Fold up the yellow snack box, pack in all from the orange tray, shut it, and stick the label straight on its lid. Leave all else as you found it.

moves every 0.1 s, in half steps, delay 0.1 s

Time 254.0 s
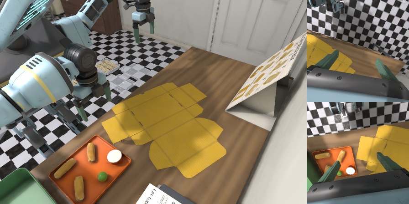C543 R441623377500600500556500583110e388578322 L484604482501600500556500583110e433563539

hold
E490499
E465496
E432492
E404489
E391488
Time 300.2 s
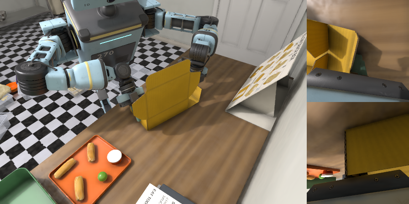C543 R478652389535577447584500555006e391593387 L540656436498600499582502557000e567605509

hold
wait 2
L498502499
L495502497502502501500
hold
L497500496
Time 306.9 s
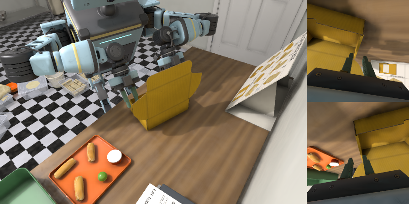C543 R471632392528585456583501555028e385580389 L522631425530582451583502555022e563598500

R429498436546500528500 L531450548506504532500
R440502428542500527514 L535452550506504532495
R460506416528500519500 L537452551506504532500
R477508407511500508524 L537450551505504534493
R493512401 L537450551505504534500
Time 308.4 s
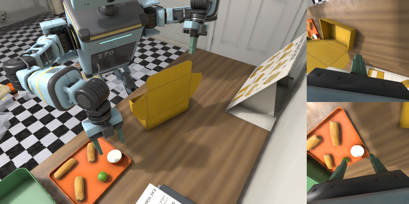C543 R457636345507599489583500556068e385587387 L537609447485589457577538551000e571595535

hold
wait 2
R499536497500502500497
R498570495e497528496
R498576495e497528496 Le498494504
R497558496e496524498
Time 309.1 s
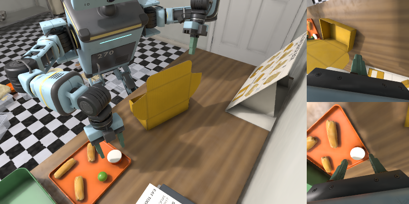C543 R457643344507599489584500555065e385590387 L537609447485589457577538552000e571595534

R484534492e487512500
R476510485e482504500
R483506489500500500497
R496508498
R502512501
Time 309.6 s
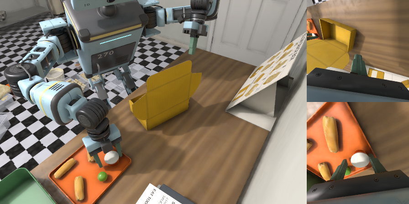C543 R453652342507599488584500555062e382594387 L537609447485589457577538552000e571594535

R500516500500500500497
R500512500
R500504500500500500497
hold
R500500500500500500497
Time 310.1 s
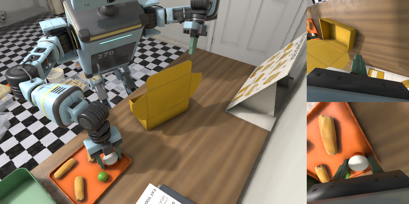C543 R453654342507599489584500555056e382595386 L537609447485589457577538552000e571594535

hold
R500502500500500500497
hold
R500500500500500500497
hold
R500500500500500500497
R500500500500500500497
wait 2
R500500500500500500497
hold
R499500502
hold
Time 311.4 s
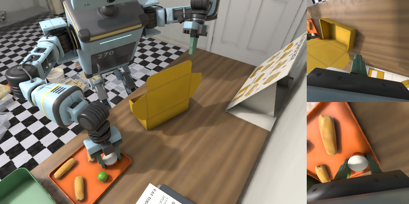C543 R453654342507599488584500555051e382595386 L537609447485589457577538552000e571594535

hold
hold
R500456504
R501416516
R501414546
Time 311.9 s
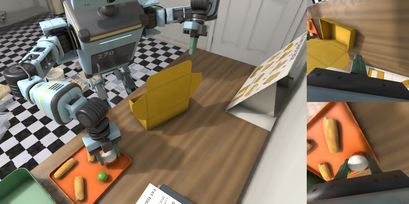C543 R453648343508599488584500555051e382594387 L537609447485589457577538552000e571594535

R501440577
R501456593
R503466598e472476506
R510472602e486474506
R522476601e504476505
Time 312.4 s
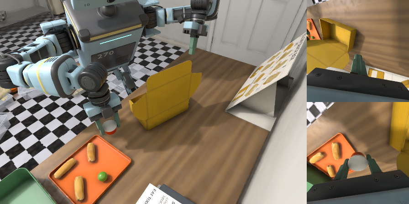C543 R454634365508599488584501555051e374585388 L537609447485589457577538552000e571594535

R538482596e526482502
R555488589e551484502
R569496579e568486504
R580498571e581486509
R585500567
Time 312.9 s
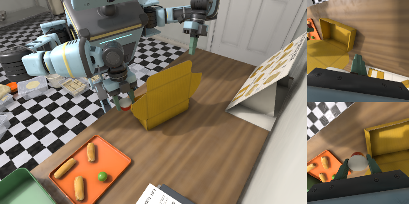C543 R470630392507599488584501555051e389579389 L537609447485589457577538552000e571594535

R584502564
R585504562501500498500
R585502562
R585502562
R583506561e584496542
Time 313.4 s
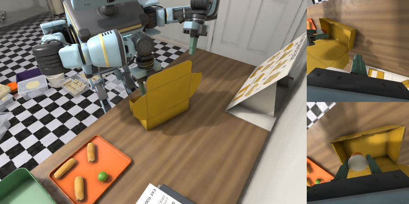C543 R491631408507599488584500555051e409578395 L537609447485589457577538552000e571594535

R574526557
R562550546
R538578527
R513592509
R500582500
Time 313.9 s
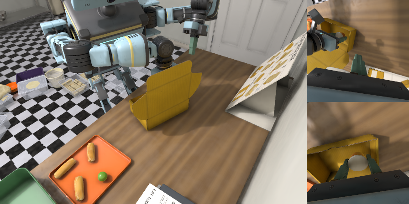C543 R507644419507599489584500555051e429583404 L537609447485589457577538552000e571594535

R497560501500500500508
R499532502
R500512500
hold
hold
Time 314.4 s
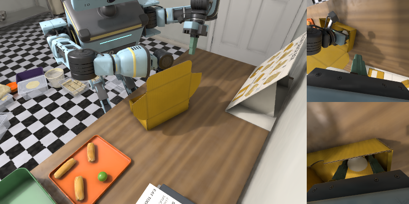C543 R507655420507599489584500555059e430591403 L537609447485589457577538552000e571594535

hold
hold
R500466500
R500430500
R494408499
R483406493
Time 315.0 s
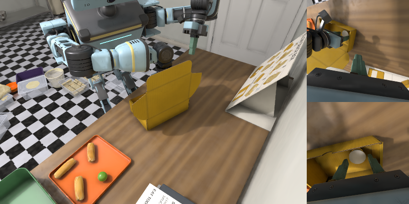C543 R506645420507599488584500555059e429587403 L537609447485589457577538552000e571594535

R460430473e457458482
R435460452e428472465
R421482439500500500500e414488457
R418494437e412496461
R416498436
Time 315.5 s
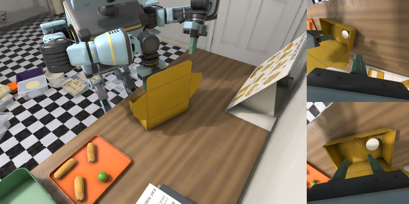C543 R491631408508599488584500555059e415578397 L537609447485589457577538551000e571594535

R417498439
R418496437
R416498436
R420500433
R424500429
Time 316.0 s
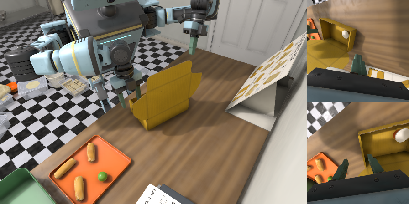C543 R468631391508599488584500555059e390580389 L537609447485589457577538551000e571594535

R432500422498500499500e431506498
R443504414496500498497e441506501
R460506405493500496500
R474510398489500494500
R485510395488500494500
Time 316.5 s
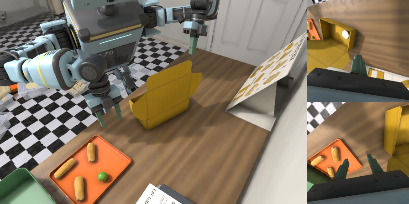C543 R453632367510598485584500555056e372583388 L537609447485589457577538552000e571594535

R490510393488500494497
R492510394489500494500
R492510394489500494496
R493510393488500494500
R494510402488500494500
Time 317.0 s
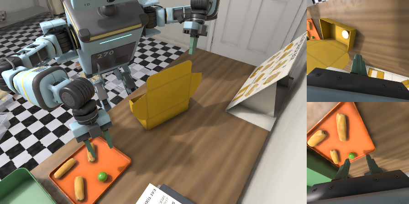C543 R450635337516596476583500555049e373587388 L537609447485589457577538552000e571594535

R497506440
hold
hold
hold
hold
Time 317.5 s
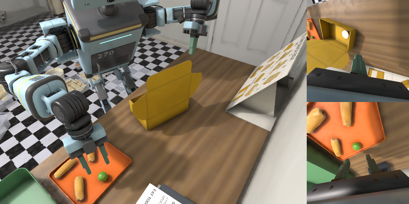C543 R449636327518594471583501555049e376590387 L537609447485589457577538552000e571594535

hold
R501542498e498512499
R500580500e494528499
R500588500
R500568500501500498497
R499540502
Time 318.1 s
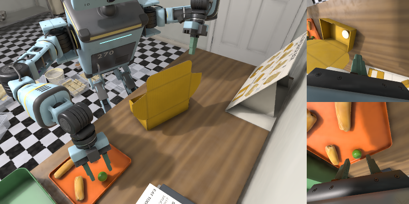C543 R449649327518594471584500555049e376595387 L537609447485589457577538552000e571594535

R500512500498500499497
hold
R500500500500500500497
R500500500
R502500501500500500497
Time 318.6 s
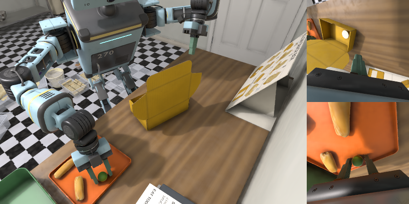C543 R449654327519594471584500555040e376597387 L537609447485589457577538552000e571594535

hold
R500500500500500500497
hold
R500500500500500500497
hold
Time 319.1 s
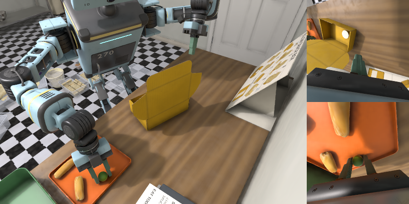C543 R449654327519594471584500555032e376597387 L537609447485589457577538552000e571594535

R500500500500500500497
hold
R500500500500500500497
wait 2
R501456507
R501414519502500501500
R504416549505500503500
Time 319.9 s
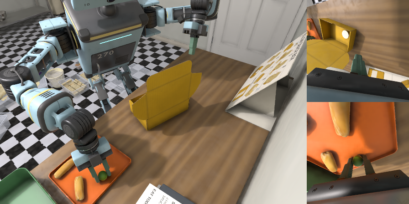C543 R450651327519594471584500555030e375596387 L537609447485589457577538552000e571594535

R507448582508500506500
R507468599510500507500
R508476606512500506500e486474506
R507478607512500506500
R509478608511500508500
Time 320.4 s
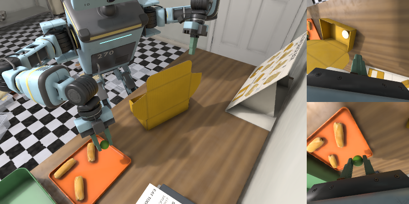C543 R451635352514597479583500555030e370586388 L537609447485589457577538552000e571594535

R519480607511500508500
R530484603512500506500
R548488595e545482501
R568492583500500500500e560480502
R582496568495500497500e579482505
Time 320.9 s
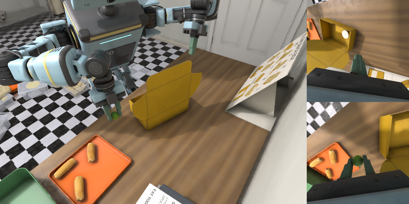C543 R458631377509599486583500555030e376582388 L537609447485589457577538552000e571594535

R594498553494500495500e584490508
R598502546494500495500e590492513
R599502545492500494500
R599502543492500494500
R599502543492500494500
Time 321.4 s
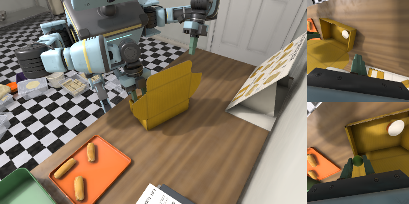C543 R483630393512597480584501555030e400578391 L537609447485589457577538552000e571594535

R598502542492500494500
R597506544492500494500
R591520541492500494500
R579540534493500496500
R549570519495498497500
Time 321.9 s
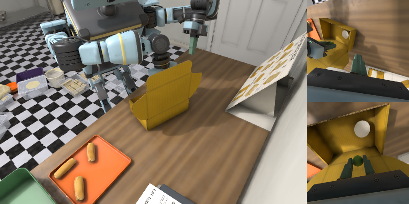C543 R510633405517595473584500554030e425580402 L537609447485589457577538552000e571594535

R519594507
R503588499e508540497
R500566500501500498510e504530497
R500536500e503514499
Re498502499
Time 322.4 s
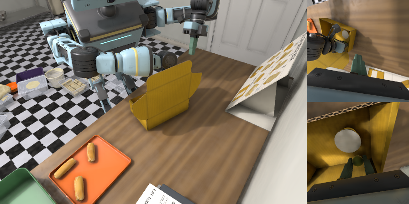C543 R517653407518594471584500555034e432590405 L537609447485589457577538552000e571594535

R498502499
hold
hold
hold
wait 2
R500466500504500502500
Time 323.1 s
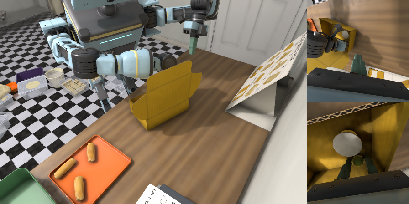C543 R516655407519594472584500555040e432591405 L537609447485589457577538552000e571594535

R499430502508500506500
R495412502519500512500
R483412498527500518500
R456432481520500513500
R428460469511500506500
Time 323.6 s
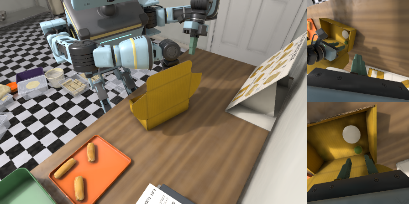C543 R515637407510598484584500555040e432584407 L537609447485589457577538552000e571594535

R410482460
R407494458
R409498459
R407498458
R407498458
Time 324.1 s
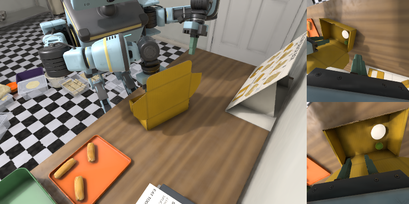C543 R492631397508599488584500555040e411581394 L537609447485589457577538551000e571594535

R407500458
R408500456e409500484
R409500455e412500490
R412500452e417504495
R416502445501502503500
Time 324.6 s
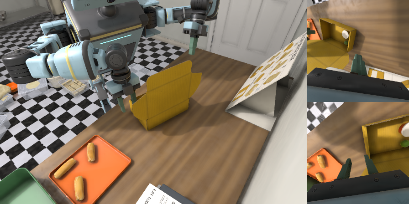C543 R466631385508599488584500555040e384582388 L537609447485589457577538551000e571594535

R421506436501512503500
R426510430500524500500
R431514424500530500500
R438514420499530502497
R441516418499530502500e473508504
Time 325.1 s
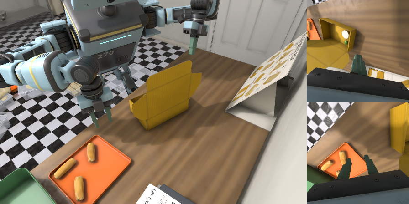C543 R444633367506599488591500542040e366586389 L537609447485589457577538551000e571594535

R446514422500526500500e483504502
R466508453500516500500
R490502486
hold
R502500501
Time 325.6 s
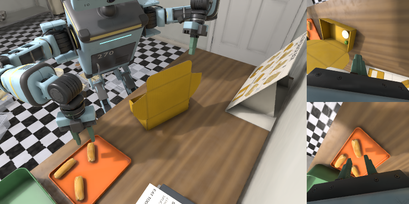C543 R434636351503599487597500524037e361587389 L537609447485589457577538552000e571594535

hold
hold
R498544499500498500505
R496584498
R495590497
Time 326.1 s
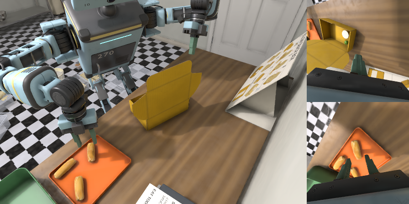C543 R433642351503599487597500525042e361589389 L537609447485589457577538552000e571594535

R498568499500498500497
R500540500
R500514500498500499497
hold
R500500500500500500497
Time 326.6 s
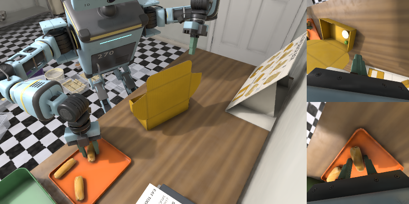C543 R433655351504599486597500525036e360595389 L537609447485589457577538552000e571594535

hold
R502500501500500500497
hold
R500498500500500500497
hold
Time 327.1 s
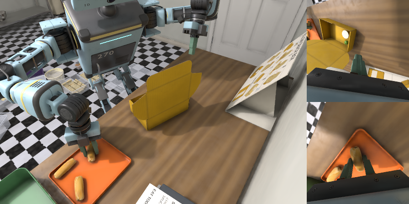C543 R433655351503599486597500525027e361595389 L537609447485589457577538552000e571594535

R500500500500500500497
hold
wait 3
R500500500500500500497
R500500500500500500496
hold
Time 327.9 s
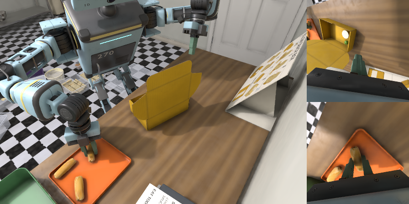C543 R433655351503599486597500525023e361595389 L537609447485589457577538552000e571594535

hold
R503456504
R510414512500498500500e504460502
R528414537500488500500e512460502
R545438564500478500500e523470499
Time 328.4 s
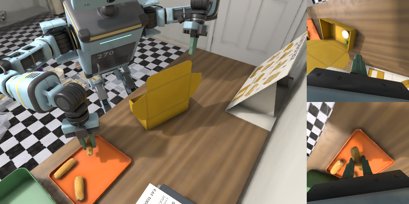C543 R435643353504599486596500527022e361591389 L537609447485589457577538552000e571594535

R555456576500474500500e526478498
R559464581500472500500e538476497
R567472580502472501500
R573478576502474501500
R578484570500484500500
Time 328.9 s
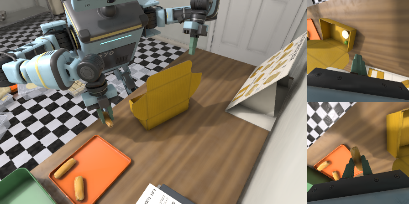C543 R451632375507599488586500551022e369584389 L537609447485589457577538552000e571594535

R584490564
R588496557e588486505
R592500553e589488510
R593502551e591494516
R594504549e594498522
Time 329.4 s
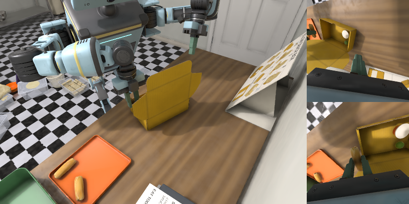C543 R475630391507599488584501555022e392580389 L537609447485589457577538552000e571594535

R595502547e595496529
R594506549
R585526544
R569550536
R541576521
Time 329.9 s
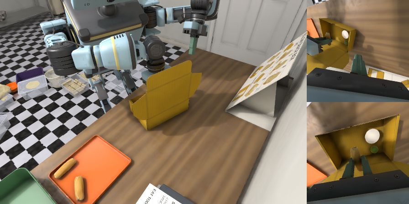C543 R500635404507599488584501555022e418581398 L537609447485589457577538552000e571594535

R514594507
R500584500
R498562499501498498511
R498532499
R498512499500500500500
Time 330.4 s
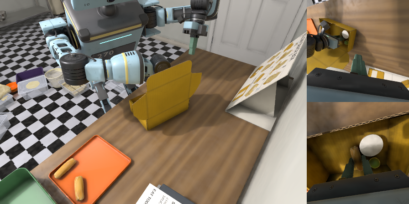C543 R504655406507599489583500555031e424593399 L537609447485589457577538552000e571594535

hold
hold
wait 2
R500466500
R500430500
R496408500
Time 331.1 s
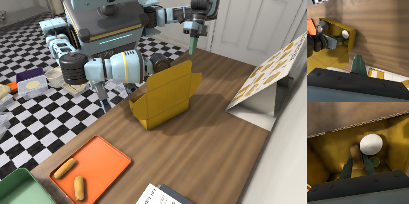C543 R504650406508599488584500555033e424592399 L537609447485589457577538552000e571594535

R484408496
R457430480e458458485
R429460463e432472471
R414480453e412484465
R409492450e411498467
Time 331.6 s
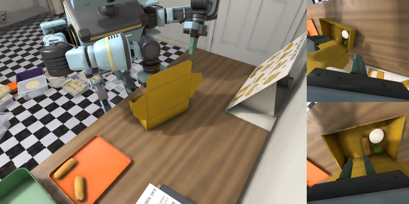C543 R492632400508599488584500555033e414581396 L537609447485589457577538551000e571594535

R409496450e407504472
R410498451e406506478
R410498451e411504485
R410500448e410504491
R411500445500504500500
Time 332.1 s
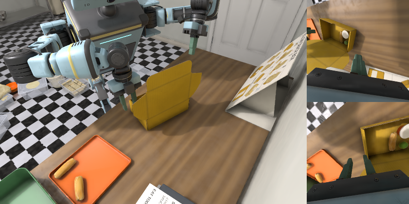C543 R467631387508599488583500555033e388581389 L537609447485589457577538551000e571594535

R416500440500510500500
R419502435501530503500
R422506430501550503503
R426508425500558500500
R430508423500560500500e461504506
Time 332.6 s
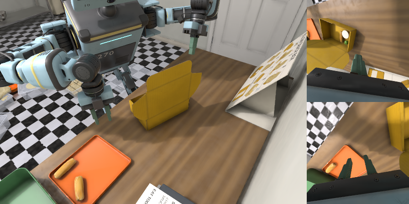C543 R442632366504599487597500525036e365585389 L537609447485589457577538551000e571594535

R430510423499562502500e472500506
R431510421499560502500
R431510421499560502500
R431508421497560501500
R432510424498560499500
